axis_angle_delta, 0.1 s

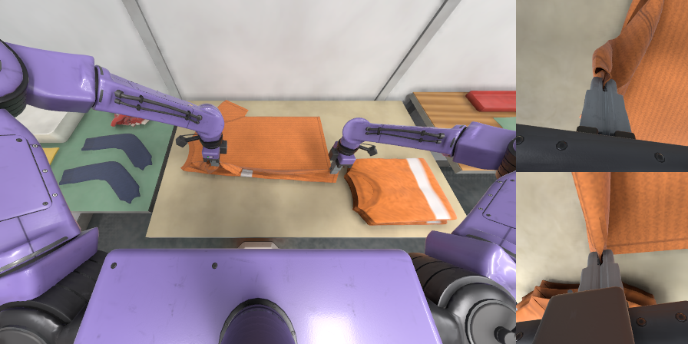R 457 -315 872, -15 0 -99, 99 0 -15, 4. L 447 159 953, -1 13 -99, 100 0 -1, 3. Base. Head 0 62. Camera 115 0 1500, 47 0 -88, 0 -100 0

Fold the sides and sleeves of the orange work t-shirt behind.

right position: -1.3 0.0 0.0; rotation: 0.00 -1.00 0.00 2.0; gripper: 0.0
left position: -3.5 0.1 -0.5; rotation: 0.00 -0.18 0.98 5.6; gripper: 0.0
base: 0.0 0.0 0.0
head: -0.1 0.0
